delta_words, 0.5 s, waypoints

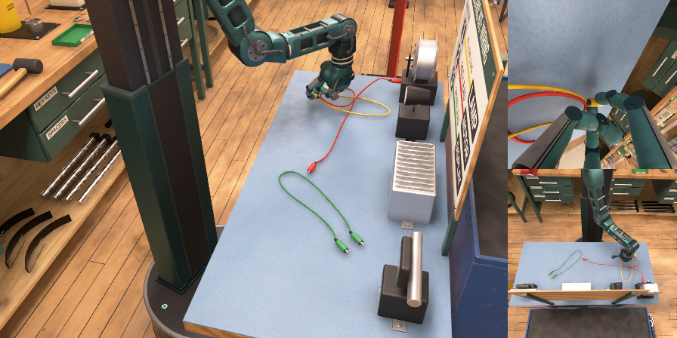R 142 753 1244, -44 82 35, -65 -57 51, 21, tips 0 29 104, 12 7 149, -12 7 149. Base. Camera 779, -4 64 77, 100 6 0

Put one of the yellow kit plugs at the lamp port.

R left 10 up 17 near 95 cw 34 tipleft 1 close 15t500500500i487492492m514492491 B500500500
